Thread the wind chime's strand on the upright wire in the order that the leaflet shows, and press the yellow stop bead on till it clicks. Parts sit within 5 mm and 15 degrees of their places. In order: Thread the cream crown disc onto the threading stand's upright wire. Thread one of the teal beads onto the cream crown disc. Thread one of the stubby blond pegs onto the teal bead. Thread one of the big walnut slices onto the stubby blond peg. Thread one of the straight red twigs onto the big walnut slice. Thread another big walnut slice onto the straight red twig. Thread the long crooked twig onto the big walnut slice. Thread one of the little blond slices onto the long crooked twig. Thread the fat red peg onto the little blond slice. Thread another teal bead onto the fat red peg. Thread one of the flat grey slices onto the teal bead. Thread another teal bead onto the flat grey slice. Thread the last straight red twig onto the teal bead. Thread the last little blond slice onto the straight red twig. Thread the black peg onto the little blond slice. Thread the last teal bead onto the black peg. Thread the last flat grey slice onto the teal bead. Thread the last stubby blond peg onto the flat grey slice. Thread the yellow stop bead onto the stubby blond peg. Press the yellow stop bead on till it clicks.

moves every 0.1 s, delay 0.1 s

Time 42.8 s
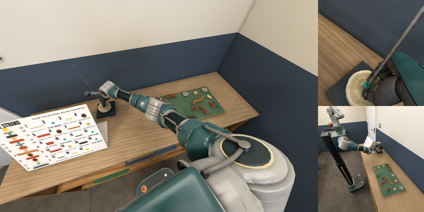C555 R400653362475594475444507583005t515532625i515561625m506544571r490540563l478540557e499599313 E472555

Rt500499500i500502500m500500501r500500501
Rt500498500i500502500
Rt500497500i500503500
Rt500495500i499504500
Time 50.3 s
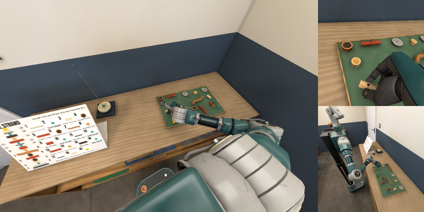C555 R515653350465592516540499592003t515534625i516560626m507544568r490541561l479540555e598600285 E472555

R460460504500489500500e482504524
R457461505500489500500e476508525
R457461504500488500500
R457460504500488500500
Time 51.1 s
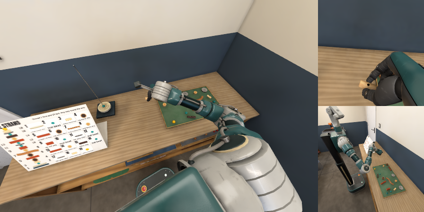C555 R483621353463593504510499600003t515534625i516560626m507544568r490541561l479540555e577605305 E472555

R458461504500488501500e462491529
R458461504500488500500
R457460504500489500500
R457461504500489501500
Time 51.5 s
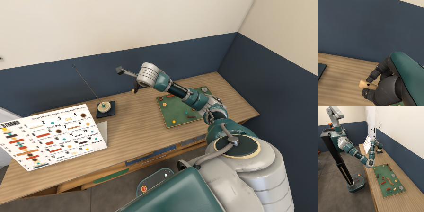C555 R466605355462593498493500600003t515534625i516560626m507544568r490541561l479540555e560602317 E472555

R457461503500489501500
R458461503501488500500
R457460504501488500500t502506498
R457461504500489501500
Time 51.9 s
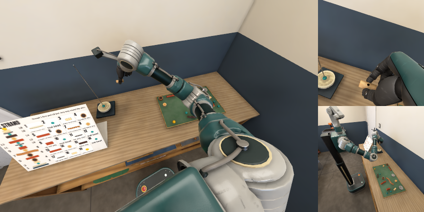C555 R448589357463593492477499597003t515534625i516560626m507544568r490541561l479540555e542595326 E472555

R457461504500489501500
R458461503500489500500
R458460503501489500500
R457464504501488501500
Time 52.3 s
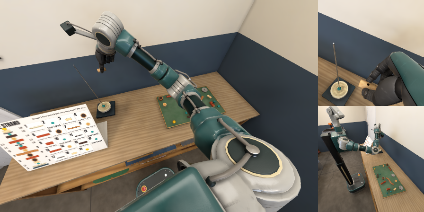C555 R431574358465592485461500592003t516534625i516560626m507544568r490541561l479540555e524583330 E472555

R455469504501488501500
R452482504500488501500
R448495504500489501500
R454508504500492501500
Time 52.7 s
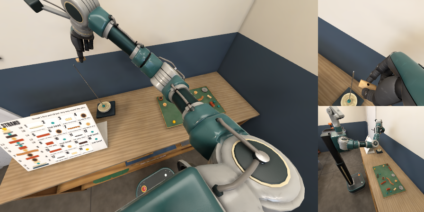C555 R413563360468592479446500584003t516533625i516560626m507544568r490541561l479540555e508570330 E472555

R466513503501496500500
R482512501501498500500
hold
R500502499
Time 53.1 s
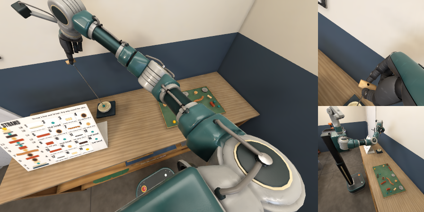C555 R401567361470592477440500580003t516533625i516560626m507544568r490541561l479540555e498566326 E472555

R500500499501501501500
hold
hold
hold
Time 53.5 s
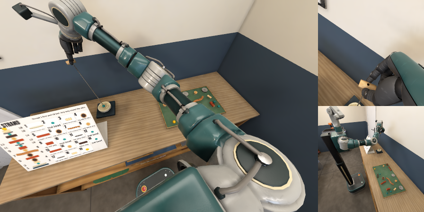C555 R401567362469592478441499580003t516533625i516560626m507544568r490541561l479540555e497566326 E472555

hold
hold
R500500497
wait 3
R500500499t500506499i501493498
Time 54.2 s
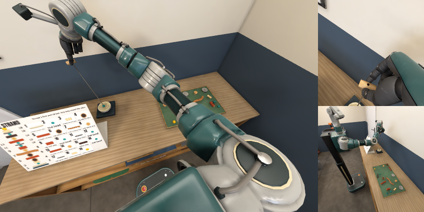C555 R401567361468592478441499581003t516533625i516560626m507544568r490541561l479540555e498567326 E472555

R501502499503500500500
R501504499504500501500e506504502
R500505498503500501500
R500505498
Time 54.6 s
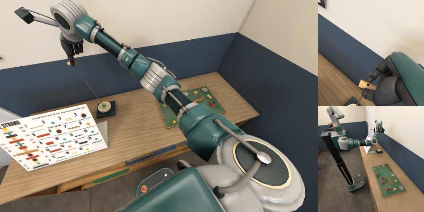C555 R401569362468593481441496581004t516533625i516560626m507544568r490541561l479540555e499568327 E472555

R499505498
R500505498
R500505498
R500505498
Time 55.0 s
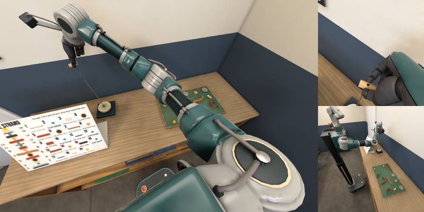C555 R401571362468593482441495580004t516533625i516560626m507544568r490541561l479540555e500569327 E472555

R500505498
R500505498
hold
hold
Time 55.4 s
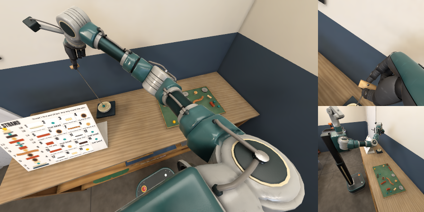C555 R401573362468593482441495580004t516533625i516560626m507544568r490541561l479540555e500571327 E472555

hold
R499512499500499500500
R499527499500498500500
R499544499500496500500
R500552499501496500500
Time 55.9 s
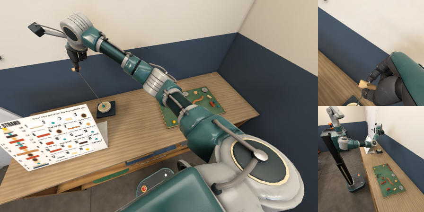C555 R401578362468593481440496580004t516533625i516560626m507544568r490541561l479540555e501574326 E472555

R500558499500496500500
R500559498500495500500
R499560498500495500500
R499560499501495500500e505522491
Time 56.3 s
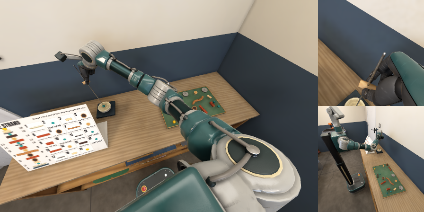C555 R401601362469593479435496576004t516533625i516560626m507544568r490541561l479540555e504586323 E472555

R499559499500496500500
R500559499500496500500
R500558498500495500500
R500556499501495500500
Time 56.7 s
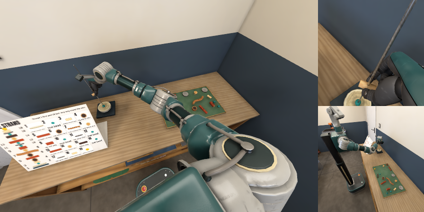C555 R400625362471593477430496571004t516533625i516559626m507544568r490541561l479540555e505595319 E472555

R500548499
R500538499500498501500
R500524499500498501500
R500515499t500505499i501495499
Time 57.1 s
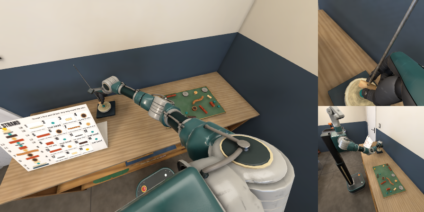C555 R400646362472593476426495568004t516533625i516559626m507544568r490541561l479540555e503600314 E472555

R499507498t500502500i500498500
R500503498t500499500i500501500
Rt500499500i500501500
Rt500498499i500502499
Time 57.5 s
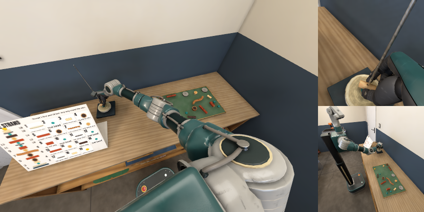C555 R400650362472593475426495567005t516532626i516560627m507544568r490541561l479540555e502600313 E472555

Rt500498500i499503500
Rt500495500i499505500m500500501r500500501l500500501
Rt500497500i499504500m500500502r500500502l500500502
Rr500500503
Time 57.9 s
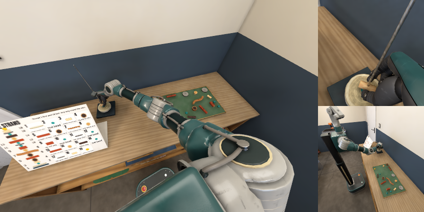C555 R400650363472593476426495567009t515529625i515563626m507544568r490541561l478540555e502601313 E472555

R505496503m500500502l500500502
R516488511t500501499i500500499m500500502r500500502
R528484516500502498500m499500502r500500502l500500501
R534488513500508496500m499500502r500500502
